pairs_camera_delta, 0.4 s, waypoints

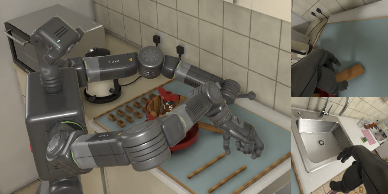R 283 163 1431, 7 84 54, 97 7 -23, 60, tips 15 9 124, 24 84 125, 6 84 125, -10 40 66, -21 39 59. L 273 95 1905, -11 86 51, 17 52 -84, 27, tips 15 -18 124, 15 -76 126, 6 -43 74, -10 -40 66, -22 -39 60. Base. Camera 1186, -7 -84 -53

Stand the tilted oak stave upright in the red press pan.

R: position x=+0 y=+0 z=+0 grip=+1 thumb thumb_x=+0 thumb_y=+0 thumb_z=+0 index index_x=+0 index_y=+0 index_z=+0 middle middle_x=+0 middle_y=+0 middle_z=+0 ring ring_x=+0 ring_y=+0 ring_z=+0 little little_x=+0 little_y=+0 little_z=+0 | L: position x=+3 y=+24 z=+13 rotation rx=+0.5 ry=-0.1 rz=+0.2 grip=-1 thumb thumb_x=+0 thumb_y=+0 thumb_z=+0 index index_x=+0 index_y=+1 index_z=+0 middle middle_x=+0 middle_y=+0 middle_z=+0 ring ring_x=+0 ring_y=+0 ring_z=+0 little little_x=+1 little_y=-1 little_z=-1 | base forward=+0 left=+0 turn_left=+0.0
